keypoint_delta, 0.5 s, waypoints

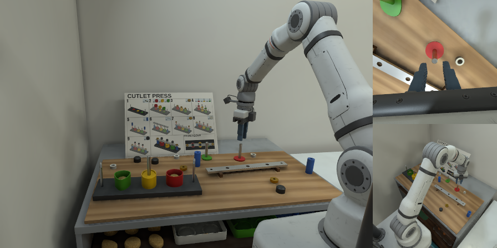R 245 352 1015, 0 100 0, 60 0 80, 28. Base. Camera 469, 1 29 96, 100 -3 0

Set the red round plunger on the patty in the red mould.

R500545501
